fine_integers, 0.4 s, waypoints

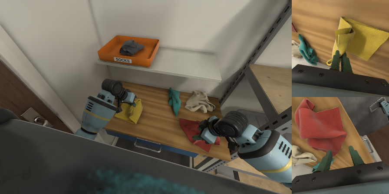R 411 -162 889, 23 25 -94, -91 41 -12, 50. L 493 209 900, 32 -29 -90, 12 96 -26, 7. Base. Head 15 47. Camera 86 21 1443, 66 18 -73, 26 -97 0
41127,-16201,88901,-15433,23347,1166,4978,49350,20861,89956,1082,27659,-4032,687,0,0,0,2614,8216

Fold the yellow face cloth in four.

41125,-16200,88889,-15435,23350,1164,4978,49788,24230,88328,879,27677,-5625,586,0,0,0,2616,8215
